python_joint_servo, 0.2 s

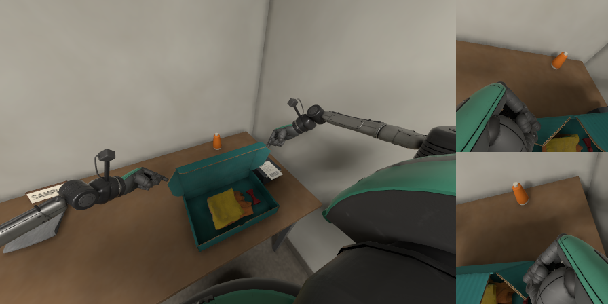R joints 44 79 -56 77 121 -55 19, 468 -425 259, -12 75 -65, 88 -23 -43, 0, tips 21 44 81, 17 47 124, 6 44 75, -10 40 66, -23 39 60. L joints 63 51 -84 104 72 -27 79, 479 18 257, -16 -82 -55, -96 0 29, 0, tips 21 -44 80, 17 -48 124, 6 -44 74, -10 -40 66, -22 -39 60. Torso joints 421. Base. Head -26 41. Camera 78 -37 689, 67 -33 -66, -43 -90 0
right.servo_j([0.765, 1.382, -0.981, 1.342, 2.118, -0.968, 0.324])
right.gripper.move(0.000)
right.move_thumb(0.021, 0.044, 0.081)
right.move_index(0.017, 0.047, 0.124)
right.move_middle(0.006, 0.044, 0.075)
right.move_ring(-0.010, 0.040, 0.066)
right.move_little(-0.023, 0.039, 0.060)
left.servo_j([1.096, 0.889, -1.470, 1.813, 1.261, -0.464, 1.384])
left.gripper.move(0.000)
left.move_thumb(0.021, -0.044, 0.080)
left.move_index(0.017, -0.048, 0.124)
left.move_middle(0.006, -0.044, 0.074)
left.move_ring(-0.010, -0.040, 0.066)
left.move_little(-0.022, -0.039, 0.060)
torso.move(0.421)
base.move(0.000, 0.000, 0.000)
head.move(-0.449, 0.719)

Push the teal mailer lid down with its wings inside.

right.servo_j([0.763, 1.384, -0.982, 1.347, 2.119, -0.966, 0.325])
right.move_thumb(0.022, 0.045, 0.081)
right.move_index(0.017, 0.048, 0.125)
right.move_middle(0.006, 0.043, 0.075)
left.servo_j([1.095, 0.888, -1.470, 1.815, 1.254, -0.464, 1.390])
left.move_index(0.017, -0.048, 0.125)
left.move_middle(0.006, -0.043, 0.075)
